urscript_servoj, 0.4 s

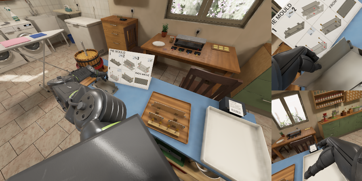R joints 45 56 -29 109 80 -53 60, 557 -176 350, 6 82 -56, 100 -7 0, 81, tips 13 -10 103, 18 89 104, 3 90 105, -11 90 102, -24 88 86. L joints 120 125 -130 57 119 -38 -56, 157 767 62, 7 4 -100, -88 -46 -8, 0, tips 13 -35 105, 20 -46 105, 5 -45 105, -8 -36 47, -18 -35 43. Torso joints 772. Base. Head 61 48. Camera 88 69 640, 32 58 -74, 88 -48 0
servoj([0.7809, 0.9704, -0.5085, 1.9049, 1.4024, -0.9299, 1.0388]) # right
rq_move(0) # right
set_thumb([0.013, -0.010, 0.103]) # right
set_index([0.018, 0.089, 0.104]) # right
set_middle([0.003, 0.090, 0.105]) # right
set_ring([-0.011, 0.090, 0.102]) # right
set_little([-0.024, 0.088, 0.086]) # right
servoj([2.1004, 2.1731, -2.2734, 0.9893, 2.0810, -0.6581, -0.9707]) # left
rq_move(255) # left
set_thumb([0.013, -0.035, 0.105]) # left
set_index([0.020, -0.046, 0.105]) # left
set_middle([0.005, -0.045, 0.105]) # left
set_ring([-0.008, -0.036, 0.047]) # left
set_little([-0.018, -0.035, 0.043]) # left
set_torso([0.772])
set_base([0.000, 0.000, 0.0000])
set_head([1.0681, 0.8403])

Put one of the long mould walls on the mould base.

servoj([0.7817, 0.9699, -0.5088, 1.9048, 1.4020, -0.9305, 1.0393]) # right
servoj([2.1063, 2.1484, -2.2975, 0.9645, 2.0769, -0.6675, -0.9554]) # left
set_thumb([0.015, -0.051, 0.098]) # left
set_index([0.018, -0.038, 0.102]) # left
set_middle([0.005, -0.038, 0.101]) # left
set_base([0.000, 0.000, -0.0006])
set_head([1.0668, 0.8404])
